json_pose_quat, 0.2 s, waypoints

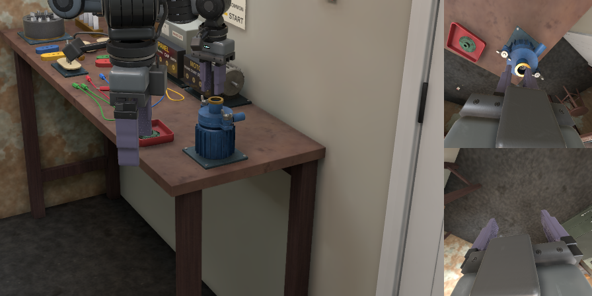R 363 -552 1175, 0 0 -100, 0 -100 0, 94. L 413 164 999, 0 0 -100, 86 -51 0, 28. Base. Camera 557 -1520 1622, -6 90 -42, 100 8 1
{"right": {"position": [0.363, -0.552, 1.175], "rotation": [0.000, -1.000, 0.000, 0.000], "gripper": 0.094}, "left": {"position": [0.413, 0.164, 0.999], "rotation": [0.000, 0.870, 0.494, -0.001], "gripper": 0.028}, "base": [0.000, 0.000, 0.000]}

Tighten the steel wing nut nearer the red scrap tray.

{"right": {"position": [0.363, -0.552, 1.174]}, "left": {"position": [0.407, 0.179, 0.999], "rotation": [-0.002, 0.724, 0.689, -0.002]}}
